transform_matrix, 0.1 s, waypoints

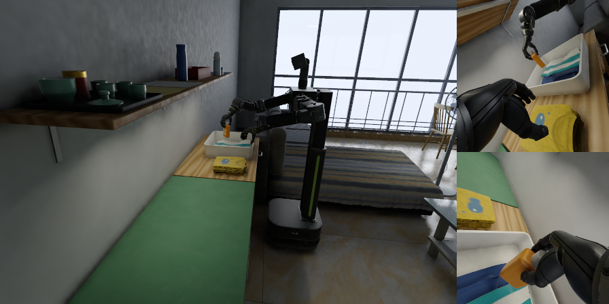R 593 89 1002, 4 3 -100, 76 65 5, 29, tips 12 17 104, 17 58 106, 3 58 106, -11 58 102, -23 53 92. L 397 399 1001, 18 -18 -97, -69 68 -25, 52, tips 12 -7 104, 18 -72 105, 3 -72 105, -11 -71 102, -24 -74 91. Base. Camera 279 1963 1500, 15 -93 -35, -99 -16 2
right matrix: -0.651 0.758 0.038 0.593 0.759 0.650 0.032 0.089 -0.001 0.050 -0.999 1.002; gripper: 0.029; thumb: 0.012 0.017 0.104; index: 0.017 0.058 0.106; middle: 0.003 0.058 0.106; ring: -0.011 0.058 0.102; little: -0.023 0.053 0.092
left matrix: -0.701 -0.689 0.182 0.397 -0.713 0.678 -0.177 0.399 -0.002 -0.254 -0.967 1.001; gripper: 0.052; thumb: 0.012 -0.007 0.104; index: 0.018 -0.072 0.105; middle: 0.003 -0.072 0.105; ring: -0.011 -0.071 0.102; little: -0.024 -0.074 0.091
base: 0.000 0.000 0.000

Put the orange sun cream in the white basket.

right matrix: -0.604 0.795 0.045 0.602 0.797 0.604 0.027 0.151 -0.006 0.052 -0.999 0.992; gripper: 0.014; thumb: 0.012 0.040 0.098; index: 0.017 0.046 0.102; middle: 0.003 0.051 0.103; ring: -0.011 0.055 0.101
left matrix: -0.703 -0.688 0.183 0.396 -0.712 0.681 -0.174 0.398 -0.005 -0.253 -0.967 1.001; gripper: 0.053; thumb: 0.013 -0.005 0.105; index: 0.018 -0.071 0.105
